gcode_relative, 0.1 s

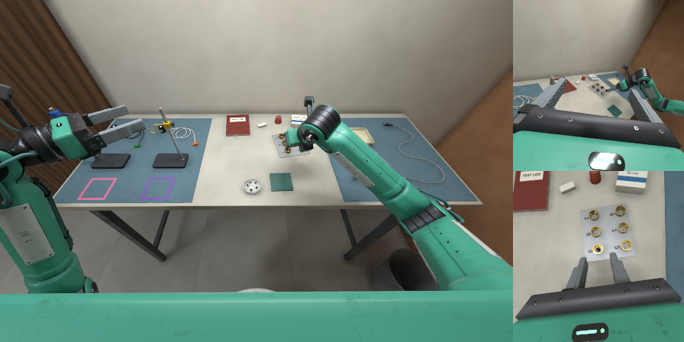R 639 -136 77, 56 12 -82, 21 -98 1, 39. L 483 271 293, 68 -73 -7, -71 -68 18, 110. Camera 131 0 534, 64 0 -77, -1 -100 0

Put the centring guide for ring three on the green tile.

T1 G91 G1 X2.9 Y0.4 Z-3.8
